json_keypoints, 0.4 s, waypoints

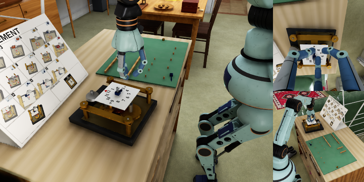R 415 396 149, -1 2 -100, -81 59 2, 21, tips 0 -18 146, 16 10 146, -17 8 146. Base. Camera 219 912 500, 25 -75 -61, -95 -31 -1
{"arm": {"points": [416.2, 393.9, 269.3, 431.5, 384.4, 148.9, 398.0, 408.6, 149.8], "thumb": [0.0, -18.5, 145.6], "index": [16.2, 9.7, 145.7], "middle": [-17.1, 8.0, 145.6]}, "base": [0.0, 0.0, 0.000]}

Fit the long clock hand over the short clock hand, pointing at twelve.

{"arm": {"points": [384.3, 322.7, 250.9, 388.4, 303.3, 130.4, 377.8, 346.8, 131.4], "thumb": [0.0, -19.8, 146.4], "index": [17.9, 10.6, 146.6], "middle": [-18.0, 9.8, 146.3]}, "base": [0.1, 0.2, 0.000]}
